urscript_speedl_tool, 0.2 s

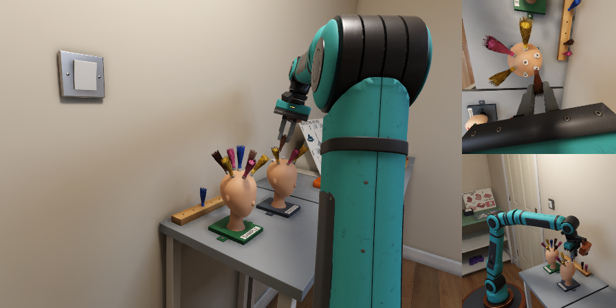R 189 130 912, -19 98 2, -92 -19 34, 17. Camera 368, 1 21 98, 100 -5 0

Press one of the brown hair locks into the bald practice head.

speedl(in_tool([-0.063, -0.076, 0.005, -0.04, 0.14, -0.04]), a=5)
rq_move(254)
